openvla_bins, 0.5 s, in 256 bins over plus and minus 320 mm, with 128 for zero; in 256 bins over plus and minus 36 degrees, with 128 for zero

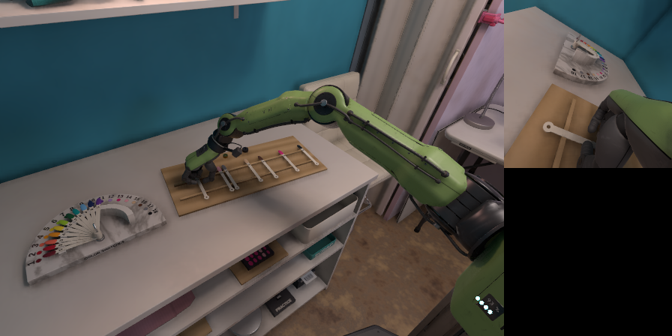R -167 50 930, -7 78 63, -97 11 -24, 6, tips 17 32 106, 18 63 108, 6 43 74, -10 40 66. Base. Camera 659, 4 -77 -64

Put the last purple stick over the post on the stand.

128 131 131 129 132 132 16 128 128 128 128 128 128 128 128 128 128 128 128 128 128 128
